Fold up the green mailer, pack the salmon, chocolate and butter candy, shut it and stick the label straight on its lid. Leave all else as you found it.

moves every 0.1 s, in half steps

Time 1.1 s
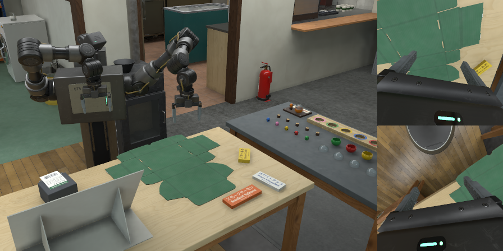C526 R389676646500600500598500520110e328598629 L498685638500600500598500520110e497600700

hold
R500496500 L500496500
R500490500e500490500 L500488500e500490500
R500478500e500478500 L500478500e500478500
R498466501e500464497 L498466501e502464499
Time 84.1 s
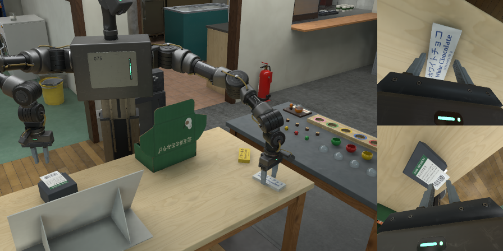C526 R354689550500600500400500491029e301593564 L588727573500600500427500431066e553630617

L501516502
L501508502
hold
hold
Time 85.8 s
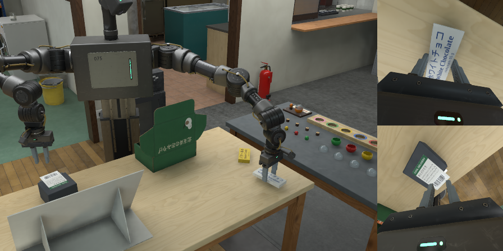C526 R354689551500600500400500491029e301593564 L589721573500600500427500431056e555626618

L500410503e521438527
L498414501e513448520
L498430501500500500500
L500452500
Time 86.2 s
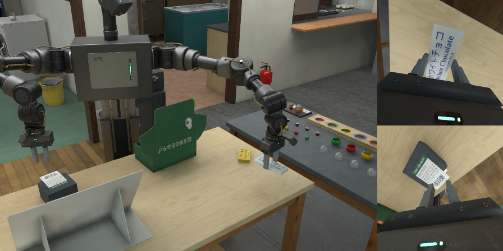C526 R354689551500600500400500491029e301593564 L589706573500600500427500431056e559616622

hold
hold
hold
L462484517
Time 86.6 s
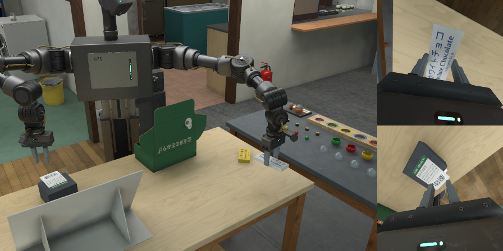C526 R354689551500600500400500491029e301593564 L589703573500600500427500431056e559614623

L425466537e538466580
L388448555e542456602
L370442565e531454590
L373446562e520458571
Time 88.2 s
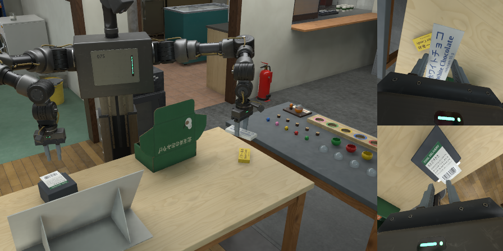C526 R366690559500600501402500479029e312593567 L562689622500600501436500423056e566602680

L498496507 B440497564
L496498498 B444497561
R498504494 B452498551
B465499537
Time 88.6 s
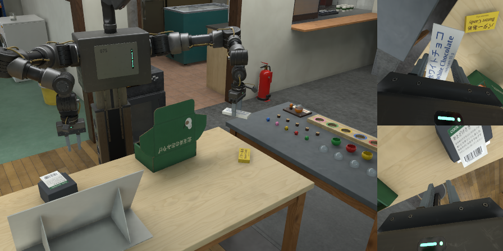C526 R380689577500600500407500462029e326593574 L562689674500600500451500413056e556603730

L499500493 B481499521
R499504493
R498506491 L500502484
R498506491 L501502489
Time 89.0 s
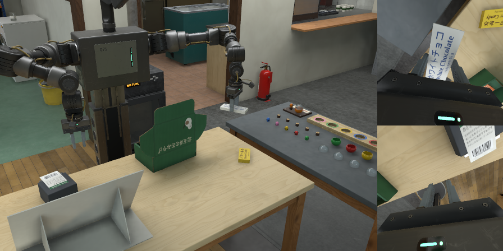C526 R383689581500600500409500459029e328593576 L561689683500600500454500411056e553603740

hold
hold
hold
hold
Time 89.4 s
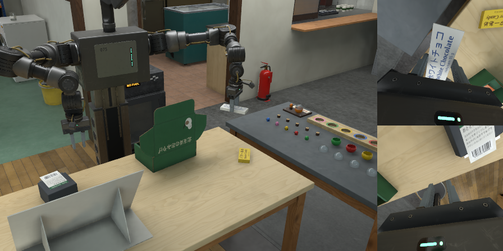C526 R383689581500600500409500459029e328593576 L561689683500600500454500411056e553603740

hold
hold
hold
hold
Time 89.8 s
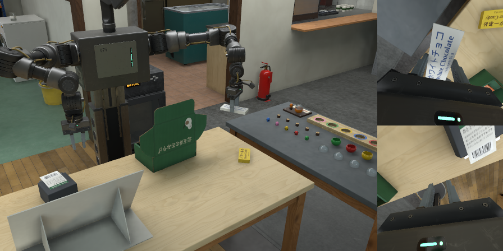C526 R383689580500600500409500459029e328593576 L561689683500600500454500411056e553603740

L464502487500524500500
L427506469500550500500
L386510453500578500500
L364512444500592500500
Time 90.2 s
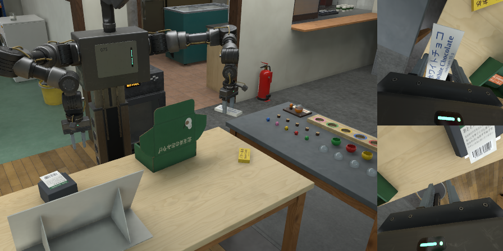C526 R383689581500600500409500459029e328593576 L549690678501600500431500428056e553602735

L350514443500600500500e495486397
L348514440501602502500e489484376
L348514440501604502500e477488358
L347514435501606502500e465496346
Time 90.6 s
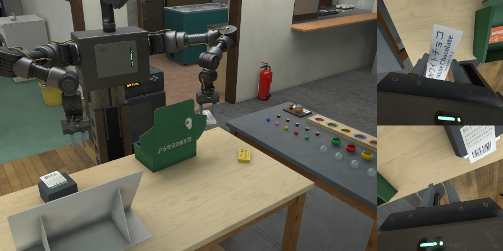C526 R383689581500600500409500459029e328593576 L521693667501600500401501486056e551600712

L349510426500606503500e445498337
L357508417500606503500e430500338
L367504404500604500500e417498344
L374504396500598500500e404500354
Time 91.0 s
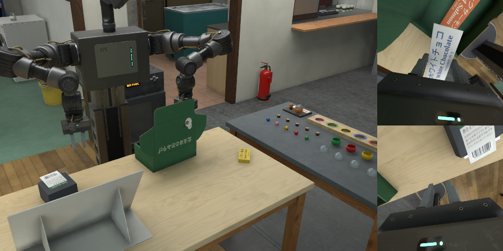C526 R383689581500600500409500459029e329593576 L493695651500600500416500554056e539599681

L382514390500570500500e398510369
L391528392498538501500e398522387
L423570418498514501500
L456608451
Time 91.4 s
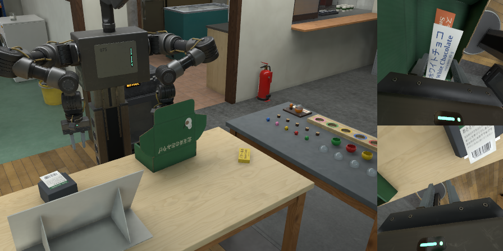C526 R383689580500600500409500459029e328593576 L473701631500600500439500579056e520604658

L487618480
L501598494
L507568502
L504540502
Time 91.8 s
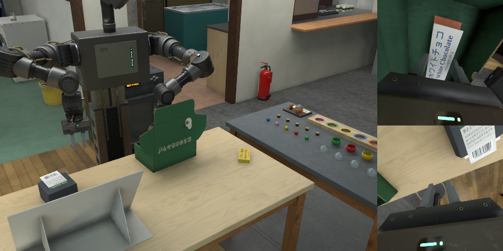C526 R383689581500600500409500459029e328593576 L471720629500600500439500579056e515619655

L503520500
L501510502500500500516
hold
hold
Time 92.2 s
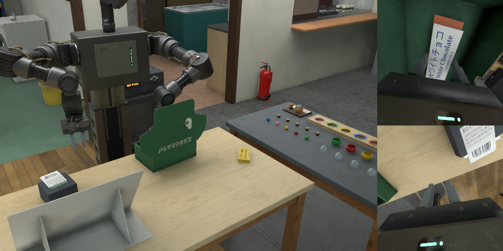C526 R383689581500600500409500459029e328593576 L471722629500600500439500579060e515621655

hold
L502500499
hold
hold
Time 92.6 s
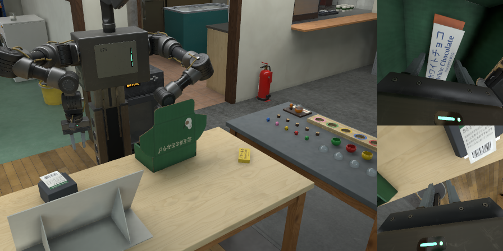C526 R383689581500600500409500459029e328593576 L471723629500600500439500579072e515622655

hold
L500492500
L498456501
L499412506500498500500
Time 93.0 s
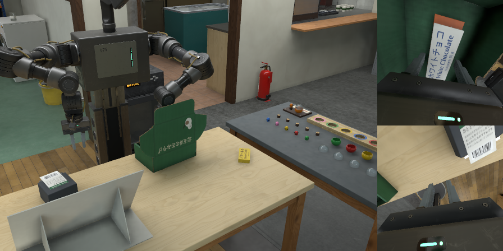C526 R383689580500600500409500459029e328593576 L471721629500600500439500579072e516620655

L508368514499496498500e522398515
L518350526500492500500e529380530
L543350548500484500500
L567362569503476500503e560374585
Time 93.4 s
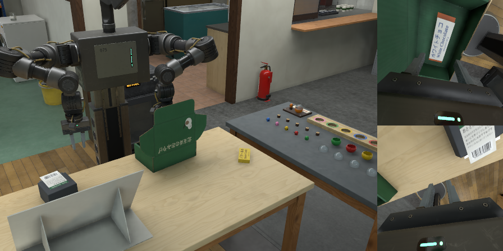C526 R383689581500600500409500459029e328594576 L474694633500600499435501576072e522599661

L588380588503472500500e572384614
L601392596503472500500e574400635
L619412589500472500500
L636432568500472500500e569462655
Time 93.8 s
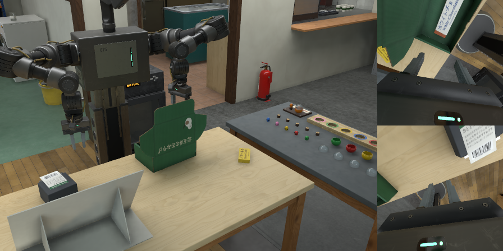C526 R383689581500600500409500459029e328593576 L493673650500600499422501563075e536580686

L648478526503470500500e554496616
L654520482503470500500e535524564
L657550450503470500503e523544520
L653564435502472499500e513550490
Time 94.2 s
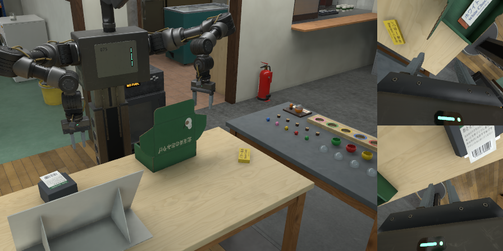C526 R383689581500600500409500459029e328593576 L521673650499600500412499547076e545583702

L651568433500472497500e504550469
L650568435499472498500e496550453
L648568436499472498500
L644572437499472498500
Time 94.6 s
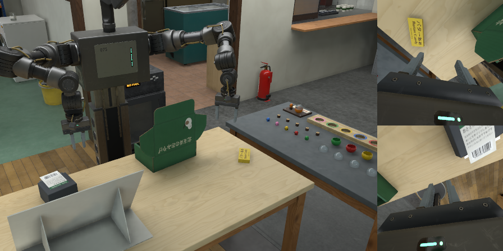C526 R383689581500600500409500459029e328593576 L549686637498600500404498529078e544593693

L625588442499476496500e470592414
L598608453499482496500e460612411
L560614473500490497500e462614430
L530600489e469594458
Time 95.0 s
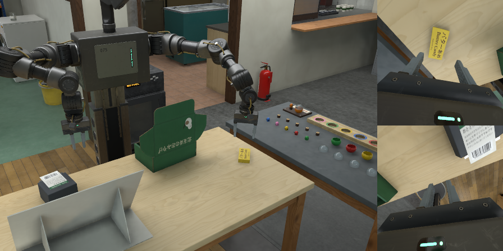C526 R383689580500600500409500459029e328594576 L569704628499600501401499517078e537611677

L507566499e483560485
hold
hold
L500502500499498498500
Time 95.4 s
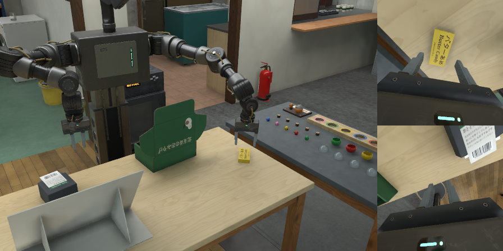C526 R383689581500600500409500459029e328593576 L569712628500600500401500517078e535619674

hold
hold
hold
L499522498500502500500
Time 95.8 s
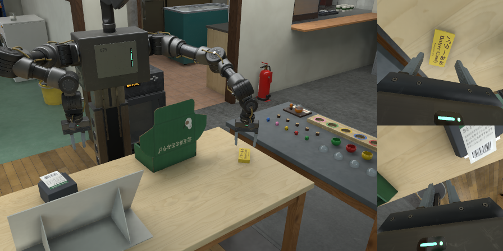C526 R383689581500600500409500459029e328594576 L570713628500600500401500516078e535619675

L498544497500502500496
L498560497
L500556497
L502546499500500500496
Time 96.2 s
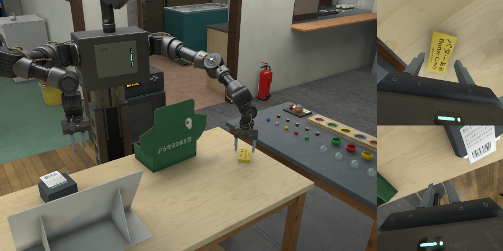C526 R383689581500600500409500459029e328593576 L569722627500600500401500517074e532627672

L500536500
L500524500500500500496
L500516500
hold
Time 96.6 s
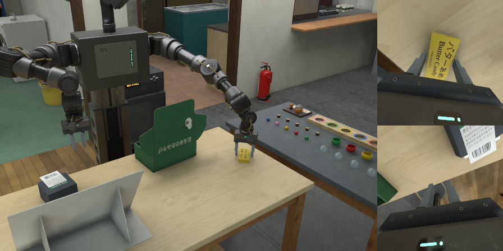C526 R383689581500600500409500459029e328593576 L569728627500600500401500517066e528633669

L500502500
hold
L500500500499500498496
hold
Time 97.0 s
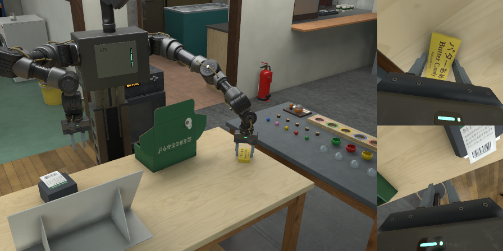C526 R383689581500600500409500459029e328593576 L569728627500600500401500517062e528633670

L500500500500500500496
hold
L500500500500500500496
hold
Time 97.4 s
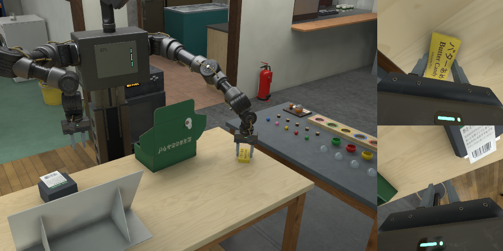C526 R383689581500600500409500459029e328593576 L569728627500600500401500517055e528633670

L500500500500500500496
hold
L500492500500500500496
L498478501
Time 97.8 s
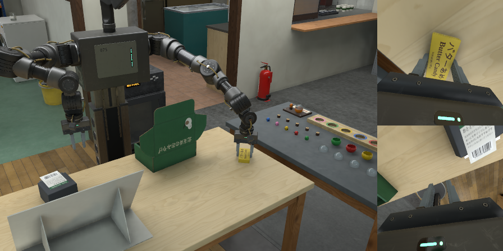C526 R383689581500600500409500459029e328594576 L569728627500600500401500517054e529632670

L500456500
L500434503
L498420501
L498410501
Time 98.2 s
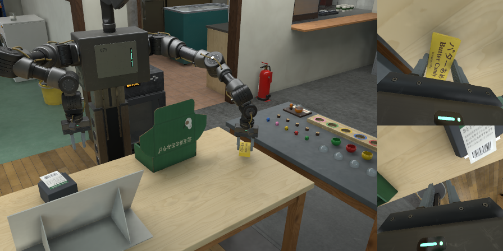C526 R383689581500600500409500459029e328593576 L569717627500600499401500517053e534622674

L498416501
L500430500
L500452500
L500476500
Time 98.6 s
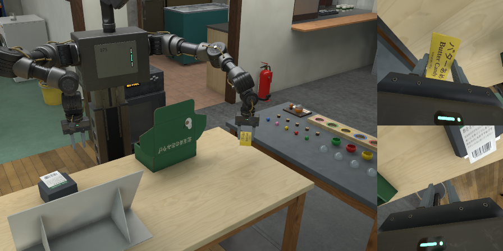C526 R383689581500600500409500459029e328594576 L569703627500600500401500517053e537612676

hold
hold
hold
L472498522500506500500
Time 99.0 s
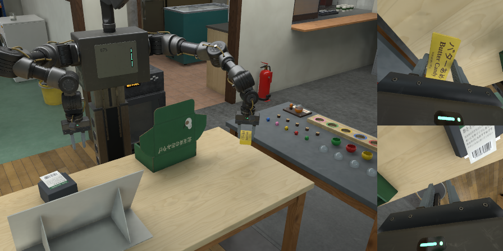C526 R383689581500600500409500459029e328593576 L569703627500600500401500517053e537612676

L440496547500514500500
L412490575500524500500
L394488589498528501500e554482616
L383486598500530503500
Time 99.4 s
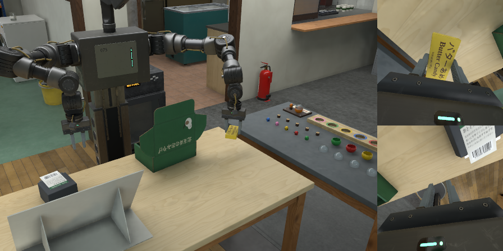C526 R383689581500600500409500459029e328594576 L552701642501600499405501532053e547607695

L376488598501532502500
L371488592501532502500
L364488583501532502500
L355484556501532502500
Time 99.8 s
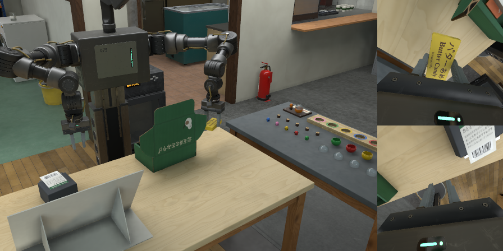C526 R383689581500600500409500459029e328594576 L527699658501600499414501551053e551606709

L347482527503534500500e480482437
L346484487503534500500e462470387
L352486454503532500500e442476360
L359490425501532502500e421486348
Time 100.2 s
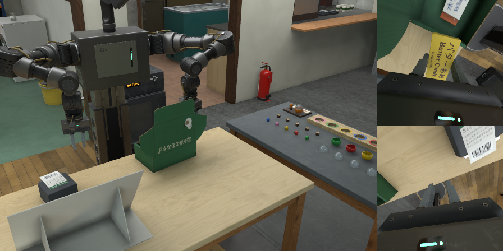C526 R383689581500600500409500459029e328593576 L499696654501600499427501568053e545602691

L368494408501532502500e409494353
L380502396501526502500e400502365
L388514395500516500500e396514378
L412552412498508501500e411542407
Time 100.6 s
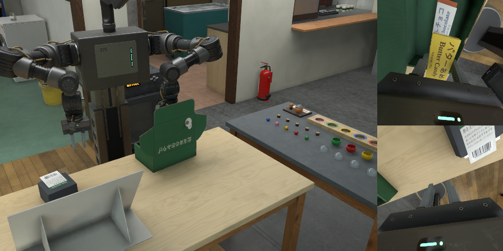C526 R383689581500600500409500459029e329593576 L476697635500600500438500579053e526602665

L439590436
L474604467
L496592488
L504566499
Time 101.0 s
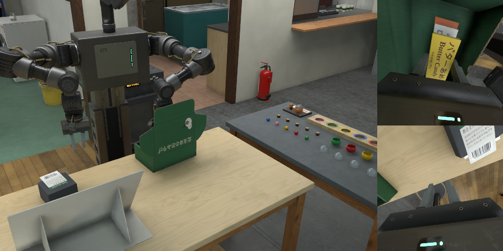C526 R383689581500600500409500459029e328594576 L471715629500600500439500579053e517616656

L504544502
L501522502
L500510500499500498518
L501504502
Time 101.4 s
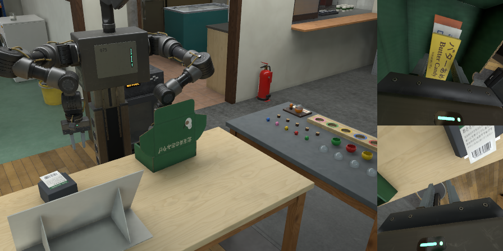C526 R383689581500600500409500459029e328594576 L471719629500600499439500579054e517620656

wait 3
L500500500
hold
hold
L500496500
